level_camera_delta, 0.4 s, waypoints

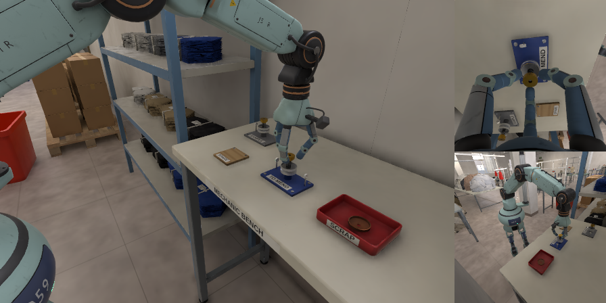R 151 309 578, -1 100 0, -100 -1 4, 33, tips 0 -24 146, 21 13 146, -21 12 147. Base. Camera 390, -1 46 89, 100 3 0

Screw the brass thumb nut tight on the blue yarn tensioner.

R500500500500463500488t500507500i495497500m506497500 B500500500
